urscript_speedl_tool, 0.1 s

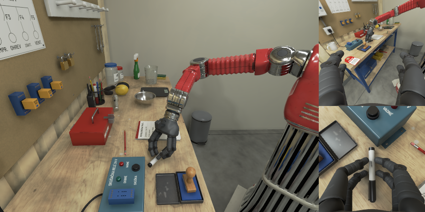R 8 473 482, -30 86 -41, -80 0 60, 11, tips 18 -14 146, 18 13 147, -18 17 147, -18 -19 147. L 459 272 96, -65 26 71, 76 19 63, 126, tips 18 74 147, 18 -74 147, -18 -74 147, -18 74 147. Camera 498, 1 47 88, 100 -3 0

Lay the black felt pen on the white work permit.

speedl(in_tool([0.000, 0.000, 0.000, 0.00, 0.00, 0.00]), a=5) # right
rq_move(248) # right
set_thumb([0.000, 0.013, 0.000]) # right
set_index([0.000, -0.015, 0.000]) # right
set_middle([0.000, -0.010, 0.000]) # right
set_ring([0.000, 0.020, 0.002]) # right
speedl(in_tool([0.000, 0.000, 0.000, 0.00, 0.00, 0.00]), a=5) # left
rq_move(0) # left
set_thumb([0.000, 0.000, 0.000]) # left
set_index([0.000, 0.000, 0.000]) # left
set_middle([0.000, 0.000, 0.000]) # left
set_ring([0.000, 0.000, 0.000]) # left
